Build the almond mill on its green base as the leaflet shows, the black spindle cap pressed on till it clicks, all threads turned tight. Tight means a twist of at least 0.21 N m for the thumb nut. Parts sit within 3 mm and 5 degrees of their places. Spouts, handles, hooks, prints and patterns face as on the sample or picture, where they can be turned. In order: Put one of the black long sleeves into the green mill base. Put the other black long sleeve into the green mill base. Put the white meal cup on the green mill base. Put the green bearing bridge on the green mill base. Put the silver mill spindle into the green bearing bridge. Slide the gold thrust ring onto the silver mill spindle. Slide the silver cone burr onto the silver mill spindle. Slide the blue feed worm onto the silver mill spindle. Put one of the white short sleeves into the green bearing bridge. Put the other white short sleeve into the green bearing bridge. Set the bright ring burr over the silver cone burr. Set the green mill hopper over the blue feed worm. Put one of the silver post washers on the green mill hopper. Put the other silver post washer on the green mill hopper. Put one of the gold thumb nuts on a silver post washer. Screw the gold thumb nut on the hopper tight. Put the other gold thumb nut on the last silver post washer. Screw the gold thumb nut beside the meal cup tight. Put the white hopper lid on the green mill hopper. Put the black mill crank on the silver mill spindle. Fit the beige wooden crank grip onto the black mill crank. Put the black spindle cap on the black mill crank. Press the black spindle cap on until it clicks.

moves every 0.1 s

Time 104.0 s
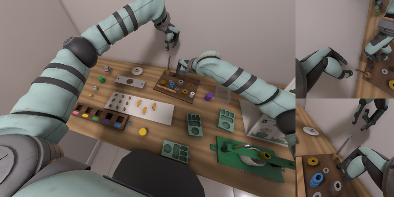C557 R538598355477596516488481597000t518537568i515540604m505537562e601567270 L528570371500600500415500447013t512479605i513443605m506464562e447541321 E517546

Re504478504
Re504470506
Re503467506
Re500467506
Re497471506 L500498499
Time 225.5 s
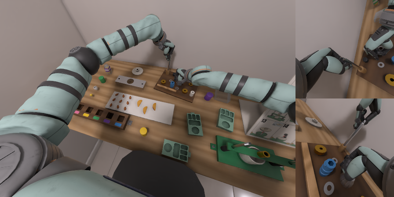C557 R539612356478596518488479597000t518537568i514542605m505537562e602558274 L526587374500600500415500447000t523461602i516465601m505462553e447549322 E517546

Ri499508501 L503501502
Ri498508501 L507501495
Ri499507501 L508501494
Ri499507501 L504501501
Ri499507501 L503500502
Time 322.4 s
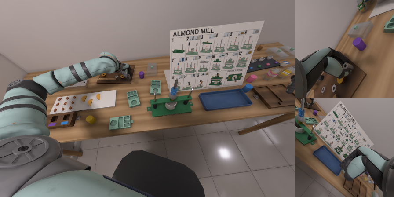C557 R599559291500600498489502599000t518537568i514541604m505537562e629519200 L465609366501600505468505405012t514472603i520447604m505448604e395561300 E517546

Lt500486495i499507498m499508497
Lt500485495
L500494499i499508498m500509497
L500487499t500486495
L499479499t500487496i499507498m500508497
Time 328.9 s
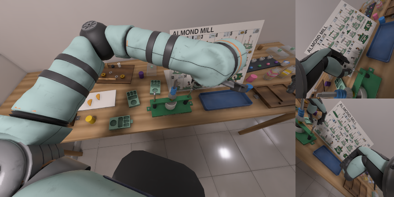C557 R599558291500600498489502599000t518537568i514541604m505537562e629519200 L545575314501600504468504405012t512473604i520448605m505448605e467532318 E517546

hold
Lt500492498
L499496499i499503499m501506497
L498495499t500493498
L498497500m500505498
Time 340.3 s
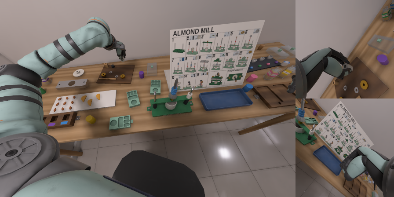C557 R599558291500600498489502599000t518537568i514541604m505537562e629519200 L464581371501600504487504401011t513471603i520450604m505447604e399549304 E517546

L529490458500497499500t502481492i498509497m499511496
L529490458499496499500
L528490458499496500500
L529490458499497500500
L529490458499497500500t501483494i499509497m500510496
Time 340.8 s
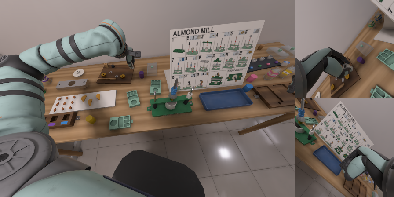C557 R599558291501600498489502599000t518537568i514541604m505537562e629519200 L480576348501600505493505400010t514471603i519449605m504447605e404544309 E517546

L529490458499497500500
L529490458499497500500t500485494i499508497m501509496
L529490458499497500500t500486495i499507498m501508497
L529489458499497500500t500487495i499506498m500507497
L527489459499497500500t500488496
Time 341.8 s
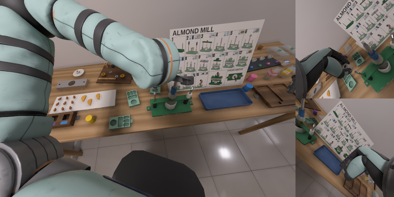C557 R599558291500600498489502599000t518537568i514541604m505537562e629519200 L505569311500600505504505400011t513472603i519449605m505447605e439514316 E517546

Lt501485495i499507498
Lm500509496
hold
L499499499t501486495
Lt501487496m500508497
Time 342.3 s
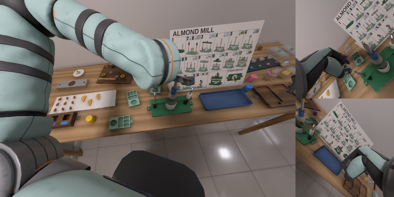C557 R599558291500600498489502599000t518537568i514541604m505537562e629519200 L505570311500600504504504400011t513472603i519450605m505447605e439514315 E517546

Li499506498
Lt501488496
Li500505499m500507497
Lt501489497i500504499
Lt500490497
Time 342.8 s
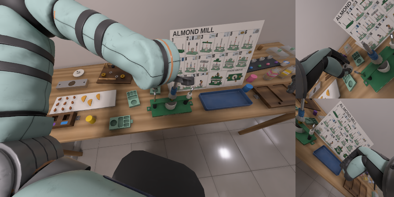C557 R599558291500600498489502599000t518537568i514541604m505537562e629519200 L505570311500600504504504400011t513472604i520450605m505447605e439514315 E517546

Lm500506498
Lt500491497i499503499
Lt500492498m499505498
L498499499t500493498i499502499
hold
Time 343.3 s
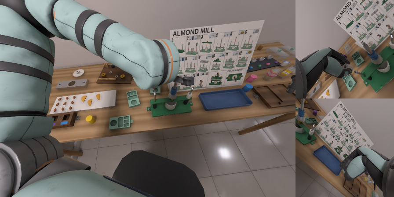C557 R599558291500600498489502599000t518537568i514541604m505537562e629519200 L505570311500600504504504400012t513473604i520450605m505447605e439514315 E517546

hold
Lt500492497
Lt501490497i500503499
Lt501489497i500504499m500506498
L499500499t501488496i499505499m500507497
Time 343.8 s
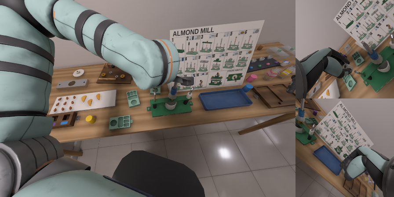C557 R599558291500600498489502599000t518537568i514541604m505537562e629519200 L505570311500600504504504400011t513472604i520449605m505447605e439514315 E517546

L499503498t501488496
L499504497t500488496i499506498
L500503497t500490497i499505499
L500503497m500506498
L499504498t500491497i499504499
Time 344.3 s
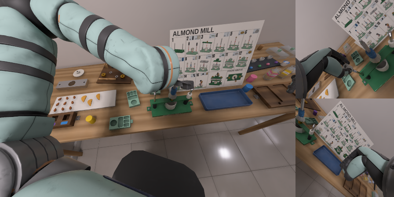C557 R599558291500600498489502599000t518537568i514541604m505537562e629519200 L506572310500600504504504400011t513472604i520449605m505447605e440515316 E517546

L499504498t500492497m500505498
L499503499t500493498i500503499
L499503499t500494498i500502499m500504498
L499504499t500493498
L499504499
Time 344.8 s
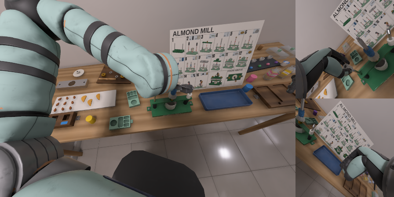C557 R599558291500600498489502599000t518537568i514541604m505537562e629519200 L506575310500600504504504400012t513473604i520449605m505447605e441516317 E517546

L499503499t500491497i499504499m500505498
L499501499t500489497m500506498
Li499505499
Lt500489497m500507498
Lt500490497
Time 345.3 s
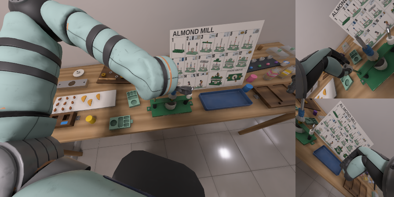C557 R599558291500600498489502599000t518537568i514541604m505537562e629519200 L506576310500600504504504400011t513472604i520449606m505447605e441517317 E517546

L498500499t500492498i500503499m500505498
L498508500t500494498i500502499
L499516500t500496499i500501499m500503499
L499522499t500497499e507509503
L499526499t500495499e509501501
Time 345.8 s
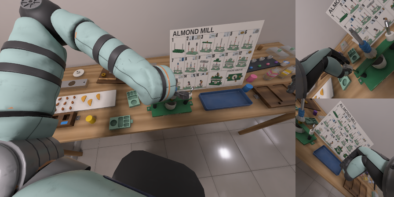C557 R599558291500600498489502599000t518537568i514541604m505537562e629519200 L506583310500600504504504400012t513473604i520449605m505447605e443520318 E517546

L499522500t500493498i499502500m500504499e510497499
L498516499t500492497m500504498e508492498
L498511499t500491497e508491497
L499507499t500494498i500502499m500503498e508491497
Lt500498500i500501500m500501500e504495498
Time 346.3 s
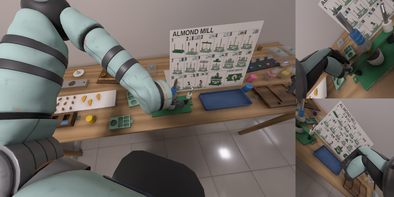C557 R599559291500600498489502599000t518537568i514541604m505537562e629519200 L506593310500600504504504400012t513472604i520449606m505447605e449516317 E517546

Lt500501501i500499500m500500501
Lt500502500m500499500
Lt500502500i500498500m500498500
L499499499t500503500i500497500m500497500
Lt500506500i500493500m500495500
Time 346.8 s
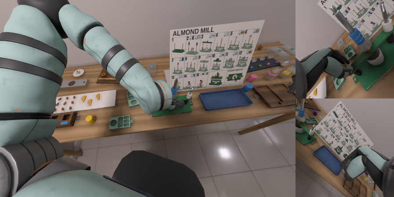C557 R599558291500600498489502599000t518537568i514541604m505537562e629519200 L506593310500600504504504400017t513475604i520447606m505444606e449515316 E517546

Lt500506500i500493500m500495500
Li500494500
hold
hold
hold
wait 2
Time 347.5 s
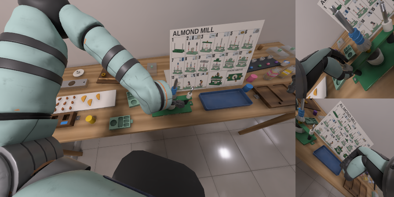C557 R599558291500600498489502599000t518537568i514541604m505537562e629519200 L506593310500600504504504400029t513481604i520440606m505439606e449515316 E517546

L499489499
L499477499
L498466499
L498457499
L499450499
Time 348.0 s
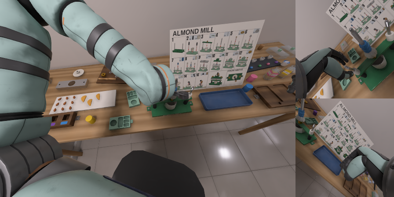C557 R599558291500600498489502599000t518537568i514541604m505537562e629519200 L505579310500600504504504400029t513481604i520440606m505439606e444505312 E517546

L499448499
L499449500
L499453500e486483486
L499464499e490489490
L499475499e495493493
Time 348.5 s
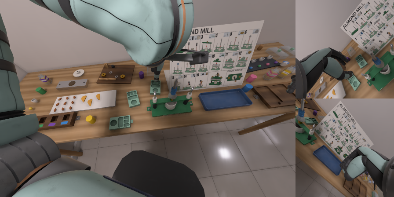C557 R599558291500600498489502599000t518537568i514541604m505537562e629519200 L506554310500600504504504400029t513481604i520440606m505439606e436493303 E517546

L499487500
hold
hold
hold
L498499500
L495498505498500499500
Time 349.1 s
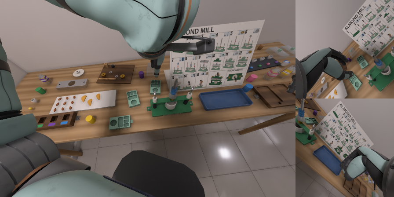C557 R599558291500600498489502599000t518537568i514541604m505537562e629519200 L506551310500600504504504400029t513481604i520440606m505439606e435492302 E517546

L490497514494500498500
L482496525491500497500e470517505
L472497536489500495500e458522502
L459497546489499493500e449528497
L443499554490499491500e442533488
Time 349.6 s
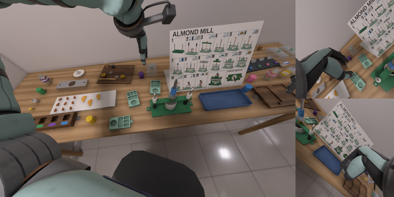C557 R599559291500600498489502599000t518537568i514541604m505537562e629519200 L494550327508599486504486401029t513481604i520440606m505439606e415503303 E517546

L425503557493499491500e440534478
L406505555497498492500
L388507547501496495500
L375508533505495499500
L369505517508494504500
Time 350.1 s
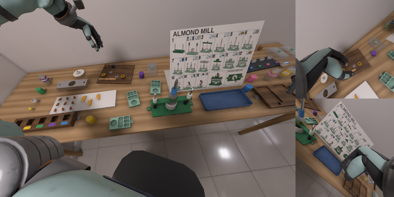C557 R599558291500600498489502599000t518537568i514541604m505537562e629519200 L439554354522596483507481402029t513481604i520440606m505439606e384519281 E517546

L373501501509493509500
L384496487509494512500
L402492479507495513500e491497455
L425491478505495512500e497494466
L452491482503497509500e499495478
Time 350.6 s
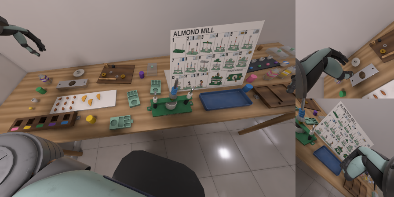C557 R599558291500600498489502599000t518537568i514541604m505537562e630519201 L380552349505600499520498402029t513481604i520440606m505439606e376519254 E517546

L478494490501499505500
L495497497
hold
hold
L501499499
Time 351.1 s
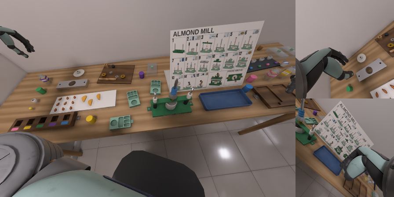C557 R599559291501600498489502599000t518537568i514541604m505537562e629519201 L374551347500600500521499402029t513481604i520440606m505439606e376519251 E517546

hold
Le497509502
Le495517504
Le496516505
Le497515505
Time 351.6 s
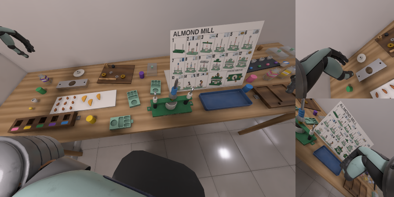C557 R599558291501600498489502599000t518537568i514541604m505537562e630519201 L374551347500600500521500402029t513481604i520440606m505439606e374524252 E517546

Le497516505
Le498515505
Le498516506
Le499516508
Le500514508
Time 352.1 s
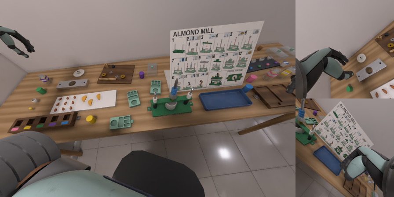C557 R599558291501600498489502599000t518537568i514541604m505537562e629519201 L374551346500600499521499402029t513481604i520440606m505439606e373532255 E517546

Le500518507
Le501518510
Le501514509
hold
hold
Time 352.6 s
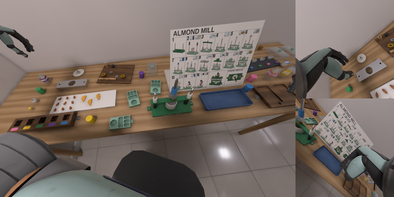C557 R599558291501600498489502599000t518537568i514541604m505537562e629519200 L374551346500600499521499402029t513481604i520440606m505439606e373540258 E517546

hold
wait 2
L501498499
L503498499 B500501501
L506498500 B500502503
L507498501501501500500 B500504504
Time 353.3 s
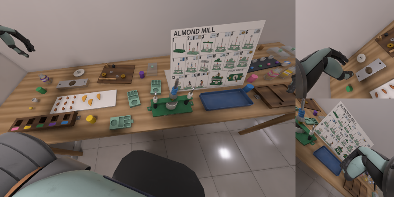C557 R599558291500600498489502599000t518537568i514541604m505537562e629519201 L375551347500600500521500402029t513481604i520440606m505439606e373540259 E517546

L509499502 B500505505
L512499503500501500500 B500506506
L514499503500502500500 B500507508
L517498504500502500500 B500508509
L519498504500502500500e501495506 B500509510
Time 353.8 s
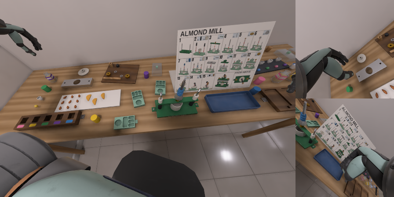C557 R599558291501600498489502599000t518537568i514541604m505537562e629519201 L382551349500600500518500402029t513481604i520440606m505439606e373537260 E517546

L521499504500503500500e502495508 B501510511
L523499505500503499500e502492507 B501511512
L525499506500503499500 B500512514
L527498505500503500500 B500513515
L528498504500503500500 B500513515
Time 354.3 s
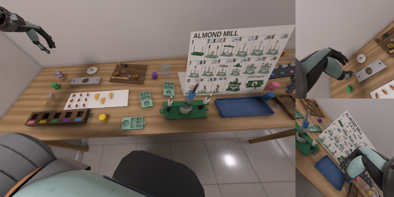C557 R599559291501600498489502599000t518537568i514541604m505537562e629519201 L396551352499600500513500401029t513481604i520440606m505439606e375533264 E517546

L529498505500503499500 B500514515
L531498505501503499500 B500515516
L532498505501504500500 B500515517
L533499504500504500500 B500515517
L534498504500504500500 B500516518
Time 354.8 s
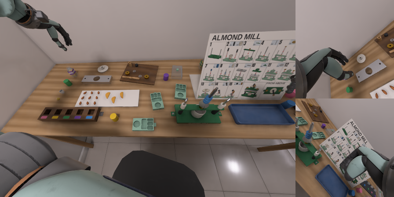C557 R599559291501600498489502599000t518537568i514541604m505537562e629519201 L414551356500600500507500400029t513481604i520440606m505439606e378524270 E517546

L535498503500504499500 B500517518
L535498503500504499500 B501517518
L534498503500504500500 B501516518
L536499503500504500500 B500516519
L536498501501504499500e517480514 B500516519
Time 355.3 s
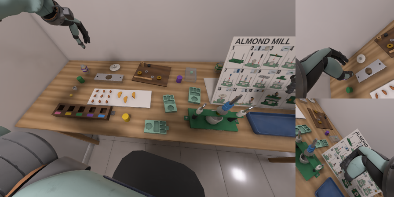C557 R599559291501600498489502599000t518537568i514541604m505537562e629519200 L434551358499600499499499400029t513481604i520440606m505439606e385513278 E517546

L535498500501503499500e518479513 B500516518
L534497500500503500500e520480514 B500516518
L533498500500504500500e520482514 B500516517
L532499500500504499500e519485513 B500516517
L532498499500504499500e520486512 B500515517
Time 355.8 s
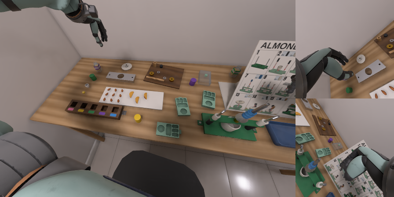C557 R599559291501600498489502599000t518537568i514541604m505537562e629519200 L453551359499600500492500400029t513481604i520440606m505439606e395503285 E517546

L530498498500503499500 B500514516
L529498498500503500500 B500513515
L528498498501503500500 B500513514
L526498498501503499500 B501512513
L523499497500503499500 B501511512
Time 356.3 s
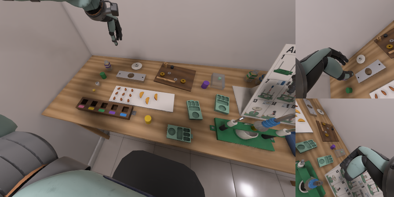C557 R599558291501600498489502599000t518537568i514541604m505537562e629519200 L469550359500600500486500401029t513481604i520440606m505439606e406497291 E517546

L521499498500502500500 B500510512
L519498498500502500500 B500509510
L517498497500502500500 B500508509
L515498497500502500500 B500508508
L513499497 B500507507
